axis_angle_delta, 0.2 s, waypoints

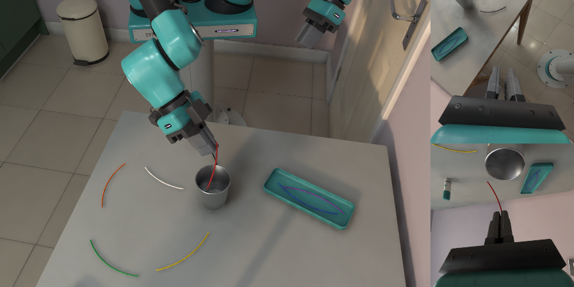R 886 12 201, 45 53 -72, -84 53 -13, 2. L 562 284 211, 34 -55 -76, -94 -21 -27, 13. Camera 1354 -2 768, -64 4 -77, 7 100 -1

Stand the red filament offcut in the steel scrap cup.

right position: -0.3 0.5 0.0; rotation: 0.80 0.45 -0.38 3.9; gripper: 0.0
left position: 0.0 0.0 0.0
